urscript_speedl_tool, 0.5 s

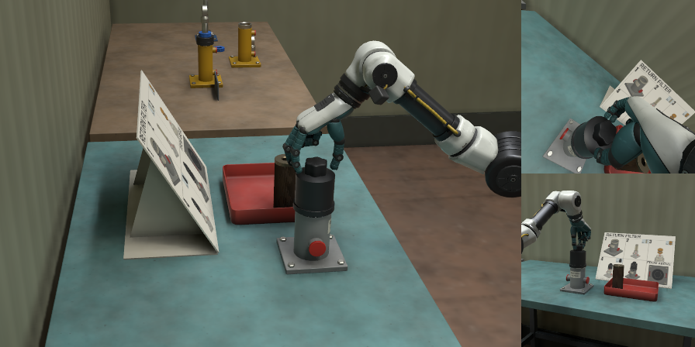R 117 574 1253, 0 100 1, -99 1 -13, 56, tips 15 11 124, 23 82 126, 7 82 126, -10 40 66, -21 40 59. Base. Camera 783, 1 43 90, 100 -2 0

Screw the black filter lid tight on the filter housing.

speedl(in_tool([-0.001, 0.000, 0.000, 0.01, 0.01, -1.82]), a=5)
rq_move(106)
set_thumb([0.000, 0.000, 0.000])
set_index([0.000, 0.000, 0.000])
set_middle([0.000, 0.000, 0.000])
set_ring([0.000, 0.000, 0.000])
set_little([0.000, 0.000, 0.000])
set_base([0.000, 0.000, 0.000])
